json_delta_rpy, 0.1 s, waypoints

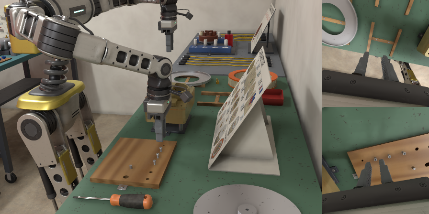R 446 -227 68, 0 0 -100, 1 -100 0, 20. L 355 323 213, 0 0 -100, 1 -100 0, 32. Base. Camera 693 -1164 529, -24 90 -36, 97 24 -4

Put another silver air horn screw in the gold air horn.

{"right": {"position": {"x": -0.1, "y": 1.3, "z": -7.3}, "rotation": {"roll": 0.3, "pitch": -0.4, "yaw": -0.1}}, "left": {"position": {"x": -0.1, "y": 0.2, "z": 0.7}, "rotation": {"roll": 0.1, "pitch": -0.1, "yaw": 0.7}}}
